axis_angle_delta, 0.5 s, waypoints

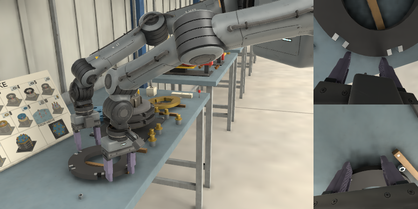R 634 -286 31, -2 9 -100, -93 -38 -2, 64. L 537 -52 36, 4 -4 -100, -92 -38 -2, 64. Base. Camera 575 770 523, -18 -93 -32, -98 20 -3

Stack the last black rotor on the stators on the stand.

right position: -0.4 1.2 0.1; rotation: -0.50 -0.67 -0.56 0.2
left position: 0.6 -1.4 -0.1; rotation: -0.22 -0.97 -0.07 0.2
base: 0.0 0.0 0.0
